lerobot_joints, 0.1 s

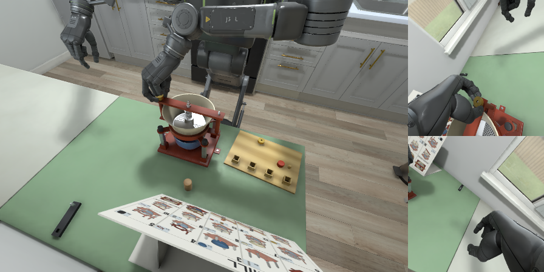R joints 98 89 -87 125 71 -67 41, 413 -374 231, 0 0 -100, 100 -1 0, 16, tips 15 25 124, 15 69 125, 7 44 74, -10 40 66, -21 39 60. L joints 101 16 -97 101 67 -59 54, 463 -84 202, 0 0 -100, -77 64 0, 17, tips 15 -31 124, 24 -64 125, 6 -62 125, -10 -43 56, -22 -42 51. Torso joints 272. Base. Camera 866 191 562, -62 -19 -76, -32 95 3
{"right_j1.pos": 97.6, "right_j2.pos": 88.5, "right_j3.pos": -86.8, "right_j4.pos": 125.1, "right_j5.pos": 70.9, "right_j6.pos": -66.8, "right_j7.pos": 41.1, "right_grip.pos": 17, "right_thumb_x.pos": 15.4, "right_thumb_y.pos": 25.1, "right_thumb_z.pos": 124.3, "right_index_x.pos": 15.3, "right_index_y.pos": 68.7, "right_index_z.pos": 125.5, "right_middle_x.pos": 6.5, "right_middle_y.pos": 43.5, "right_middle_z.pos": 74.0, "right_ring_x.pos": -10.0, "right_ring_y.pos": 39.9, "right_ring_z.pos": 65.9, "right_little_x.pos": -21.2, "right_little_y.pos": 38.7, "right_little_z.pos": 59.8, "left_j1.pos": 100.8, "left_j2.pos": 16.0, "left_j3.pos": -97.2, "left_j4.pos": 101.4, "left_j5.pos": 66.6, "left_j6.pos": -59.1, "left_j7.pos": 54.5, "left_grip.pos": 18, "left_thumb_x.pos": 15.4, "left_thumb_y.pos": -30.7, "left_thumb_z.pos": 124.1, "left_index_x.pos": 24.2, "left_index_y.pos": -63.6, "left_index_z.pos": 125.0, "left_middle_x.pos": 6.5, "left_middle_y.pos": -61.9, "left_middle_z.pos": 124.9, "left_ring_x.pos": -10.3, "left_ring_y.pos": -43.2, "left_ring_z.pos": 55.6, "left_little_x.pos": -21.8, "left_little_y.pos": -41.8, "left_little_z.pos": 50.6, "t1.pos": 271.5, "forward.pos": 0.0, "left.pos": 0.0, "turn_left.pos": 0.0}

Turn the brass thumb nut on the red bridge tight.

{"right_j1.pos": 97.7, "right_j2.pos": 88.6, "right_j3.pos": -86.7, "right_j4.pos": 125.1, "right_j5.pos": 71.0, "right_j6.pos": -66.9, "right_j7.pos": 41.0, "right_grip.pos": 17, "right_thumb_x.pos": 15.3, "right_thumb_y.pos": 25.3, "right_thumb_z.pos": 124.3, "right_index_x.pos": 15.7, "right_index_y.pos": 68.5, "right_index_z.pos": 125.3, "right_middle_x.pos": 6.5, "right_middle_y.pos": 43.7, "right_middle_z.pos": 73.5, "right_ring_x.pos": -10.0, "right_ring_y.pos": 39.9, "right_ring_z.pos": 65.8, "right_little_x.pos": -20.9, "right_little_y.pos": 38.6, "right_little_z.pos": 59.9, "left_j1.pos": 99.1, "left_j2.pos": 18.2, "left_j3.pos": -95.7, "left_j4.pos": 96.2, "left_j5.pos": 83.3, "left_j6.pos": -50.2, "left_j7.pos": 19.5, "left_grip.pos": 3, "left_thumb_x.pos": 16.3, "left_thumb_y.pos": -46.9, "left_thumb_z.pos": 119.1, "left_index_x.pos": 22.7, "left_index_y.pos": -55.1, "left_index_z.pos": 122.5, "left_middle_x.pos": 6.2, "left_middle_y.pos": -54.6, "left_middle_z.pos": 122.1, "left_ring_x.pos": -10.6, "left_ring_y.pos": -43.5, "left_ring_z.pos": 55.5, "left_little_x.pos": -21.4, "left_little_y.pos": -41.8, "left_little_z.pos": 50.6, "t1.pos": 270.8, "forward.pos": 0.0, "left.pos": 0.0, "turn_left.pos": 0.0}
